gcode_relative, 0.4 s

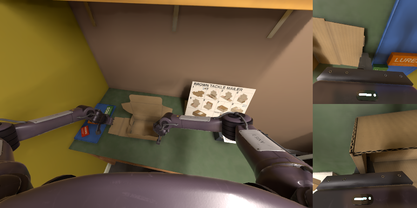R 482 -23 26, 48 -6 -88, 11 99 -1, 9. L 502 377 20, 29 -1 -96, 8 100 1, 0. Base. Head 2 52. Camera 130 6 759, 61 2 -79, 4 -100 0

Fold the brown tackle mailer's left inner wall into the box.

T1 G91 G1 X0.0 Y0.0 Z0.0 A0.0 B0.0 C0.0 S7.8
T2 G91 G1 X-3.6 Y-35.0 Z44.9 A-8.9 B1.0 C1.1 S0.5
